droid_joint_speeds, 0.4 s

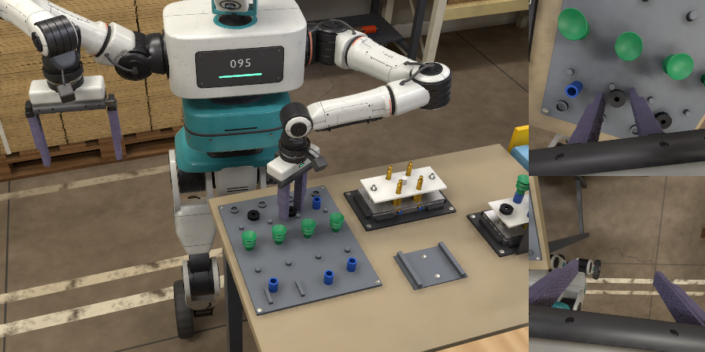R joints -11 127 29 106 -51 93 -150, 370 -348 256, 0 0 -100, 0 -100 0, 128. L joints 96 32 -101 123 -90 81 127, 338 92 15, 0 0 -100, 59 -81 0, 41. Torso joints 341. Base. Camera 1365 -159 991, -76 14 -64, 17 99 1

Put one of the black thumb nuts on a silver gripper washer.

[0.00, 0.00, 0.00, 0.00, 0.00, 0.00, 0.00, 0.00, 0.00, 0.01, 0.00, 0.00, 0.00, -0.01, -0.01, 0.99, 0.000, 0.000, 0.000, 0.000]
